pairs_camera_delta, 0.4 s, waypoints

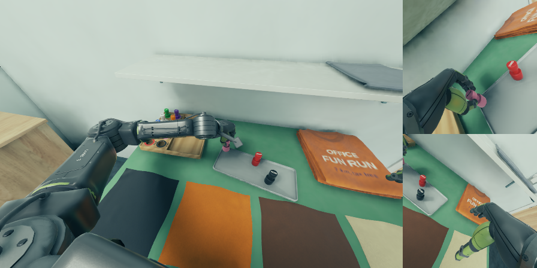R 441 140 275, 0 74 67, 31 -64 71, 96, tips 15 -12 123, 21 106 124, 4 106 125, -13 107 122, -28 104 102. L 114 29 589, 16 59 79, -60 69 -40, 19, tips 16 -28 124, 24 -60 126, 6 -63 125, -10 -43 56, -22 -41 51. Base. Head 18 42. Camera 512, 0 -74 -67

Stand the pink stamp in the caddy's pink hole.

R: position x=-1 y=+0 z=+0 rotation rx=+0.0 ry=+0.0 rz=-0.1 | L: position x=-144 y=-36 z=+34 rotation rx=+0.0 ry=-11.1 rz=-10.2 grip=-15 thumb thumb_x=+2 thumb_y=-15 thumb_z=-4 index index_x=-2 index_y=+6 index_z=-2 middle middle_x=+0 middle_y=+7 middle_z=-2 ring ring_x=+0 ring_y=+0 ring_z=+0 little little_x=+0 little_y=+0 little_z=+0 | base forward=+0 left=+0 turn_left=+0.0
